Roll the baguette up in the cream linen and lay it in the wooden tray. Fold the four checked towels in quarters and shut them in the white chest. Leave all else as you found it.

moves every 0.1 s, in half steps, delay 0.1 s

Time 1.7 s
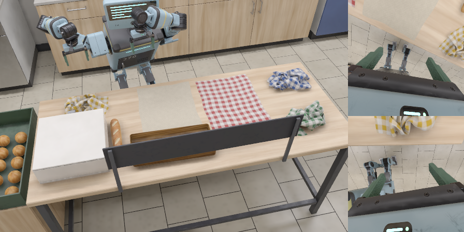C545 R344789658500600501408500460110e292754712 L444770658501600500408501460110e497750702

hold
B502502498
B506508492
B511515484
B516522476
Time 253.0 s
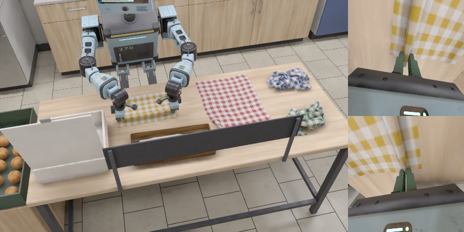C545 R407838585480597516519520404005e367777633 L484838600496598520481480596012e510779662

L502502498500500500500
hold
hold
hold
R498500500500500500517 L500500500500500500510
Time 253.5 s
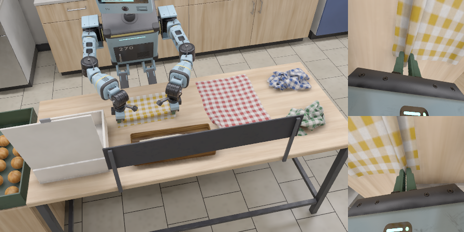C545 R408839584479596516519520404005e369778633 L484839598496598520482480596012e508779661

L500500500500500500509
R500500498
L500498500
R502500500502500500521 L500498500500500500522
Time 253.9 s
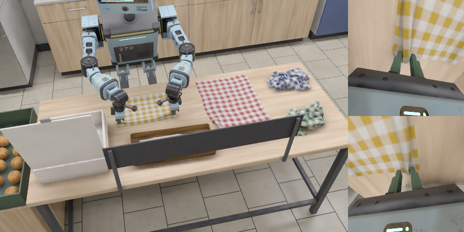C545 R407839583479596516519520404022e369778633 L484839598496598520481480596021e508779661

hold
R500498500500500500528 L500498498500500500540
R500496500
R500494498 L500496498
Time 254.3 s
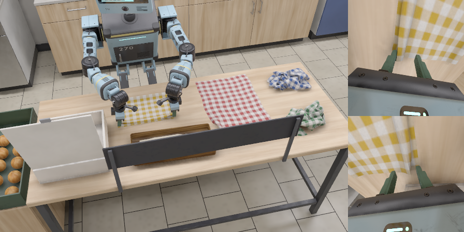C545 R408839583479596517519521404057e369778633 L484839598496598520481480596053e508779661

R500490500496500500500 L500490500496500500500
R500484502492500500500 L500484502492500500500
R500476504490500497500 L500476504492500498500
R500468506492500498495 L500468504492500498496
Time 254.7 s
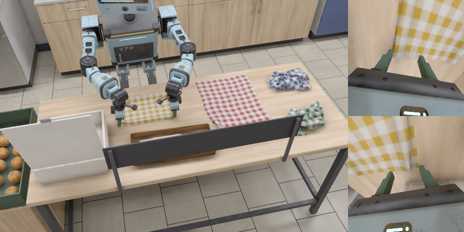C545 R407838583479597515518519404064e367777633 L484838598496598518481481596064e510778662

R498458506490500497500e468468496 L498456506490500497500
R497448510490500497495 L497448510488500497491e535466516
R497438514488500497500 L497438514488500497500e535458520
R499434514488500497495 L497436514488500499487
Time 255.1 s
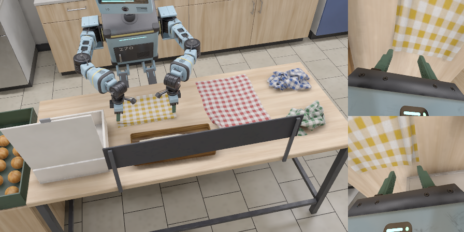C545 R407828584481598506519510402055e359770633 L484828599499600510481490598064e517772665

R499446510488500497500 L497446510488500499500
R498464508490500499500 L500464506490500497500
R500480504494500500500 L500480502
L500492502498500500500
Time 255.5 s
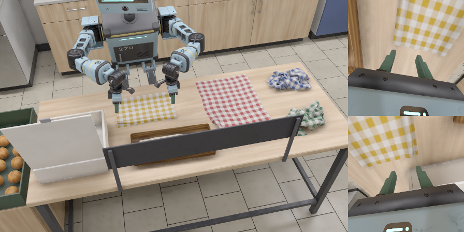C545 R407817587483598498519501402050e352764633 L483817601500600502481498598051e523766668

L500500500
hold
R500500500500502500500 L498502500500502500500
R502500506500514496500 L498502498500514500500
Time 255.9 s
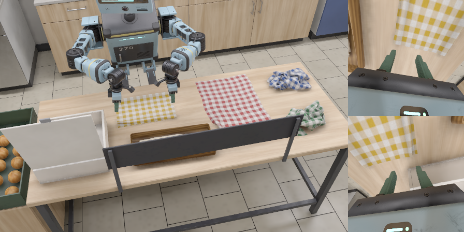C545 R407816587483598496519500402050e352763633 L483816602500600500481500598051e523766669

R503502516500526494503 L494502496500526500500
R506504528498532494500 L490502493500532500500
R510506539498532494500 L486504491500532500503
R513506549500532494500 L483506489500532500500
